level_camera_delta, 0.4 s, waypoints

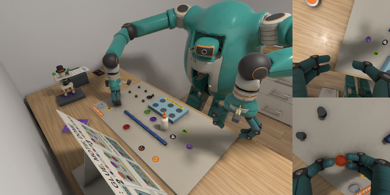R -179 552 732, 1 100 0, 5 0 -100, 25, tips 0 -23 129, 12 19 130, -12 19 130. L 260 439 392, 0 100 0, -81 0 58, 48, tips 0 33 130, 12 -32 131, -12 -32 131. Base. Camera 557, -3 59 81, 100 5 0

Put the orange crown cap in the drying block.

R500496501500499500482t500503499i500495499m500495499 L500500500500500500501t500501502i500500500m500500500 B500500500
